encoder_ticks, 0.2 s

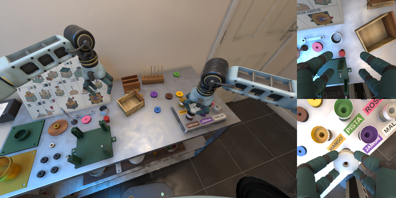R joints 77 69 -79 126 -103 92 2, 415 -265 981, 13 -8 -99, -59 -81 -1, 25, tips 20 -21 129, 19 20 130, -19 20 129, -19 -21 130. L joints 93 33 -85 83 -89 96 -40, 532 146 1038, 0 0 -100, 0 -100 0, 48, tips 19 32 131, 19 -32 131, -19 -32 131, -19 32 131. Torso joints 725. Base. Head -8 50. Camera 130 -12 1420, 64 -9 -77, -14 -99 0
2929,2838,1148,3484,875,3091,2074,25,20,-21,129,19,20,130,-19,20,129,-19,-21,130,3102,2424,1076,2997,1040,3141,1599,48,19,32,131,19,-32,131,-19,-32,131,-19,32,131,725,0,0,2048,1957,2616

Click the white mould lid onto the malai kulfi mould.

2927,2960,1168,3477,884,3068,1967,10,18,1,120,19,-16,109,-19,-15,111,-19,15,110,3102,2424,1076,2997,1040,3141,1598,48,19,32,131,19,-32,131,-19,-32,131,-19,32,131,725,0,0,2048,1957,2616
